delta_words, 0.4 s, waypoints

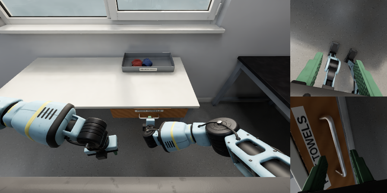R 30 686 397, 0 60 80, -1 80 -60, 41. L -164 549 156, -1 100 -1, 99 1 17, 55. Base. Head 0 48. Camera 1378, 0 74 67, 100 0 0

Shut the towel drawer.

R right 47 up 49 near 63 tipnear 13 cw 5 tipleft 1 open 13 L right 0 B500500500 E500500
